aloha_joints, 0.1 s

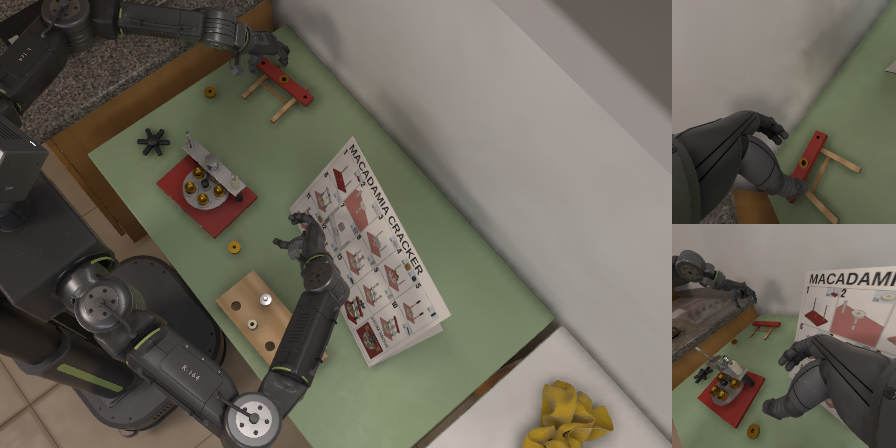R joints 94 86 -110 112 136 -41 6, 424 -251 202, -31 75 -59, 95 25 -18, 48, tips 12 9 105, 20 69 105, 6 70 105, -8 34 56, -18 33 50. L joints 83 27 -88 75 64 -56 35, 662 89 170, -1 0 -100, -95 32 1, 58, tips 12 -4 105, 20 -75 105, 6 -75 106, -8 -34 55, -18 -33 50. Torso joints 740. Base. Camera 155 -612 1550, 25 21 -94, 74 -67 4
[1.448, 0.479, -1.536, 1.302, 1.119, -0.969, 0.617, 0.72, 0.012, -0.004, 0.105, 0.020, -0.075, 0.105, 0.006, -0.075, 0.106, -0.008, -0.034, 0.055, -0.018, -0.033, 0.050, 1.636, 1.500, -1.914, 1.960, 2.371, -0.708, 0.099, 0.60, 0.012, 0.009, 0.105, 0.020, 0.069, 0.105, 0.006, 0.070, 0.105, -0.008, 0.034, 0.056, -0.018, 0.033, 0.050, 0.740, 0.000, 0.000, 0.000]

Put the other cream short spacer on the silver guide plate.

[1.428, 0.455, -1.543, 1.222, 1.065, -0.960, 0.689, 0.72, 0.013, -0.004, 0.105, 0.020, -0.075, 0.105, 0.006, -0.075, 0.106, -0.008, -0.034, 0.055, -0.018, -0.033, 0.049, 1.595, 1.576, -1.921, 2.021, 2.362, -0.676, -0.167, 0.59, 0.013, 0.009, 0.105, 0.020, 0.069, 0.105, 0.006, 0.069, 0.105, -0.008, 0.034, 0.055, -0.018, 0.033, 0.049, 0.740, 0.000, 0.000, 0.000]
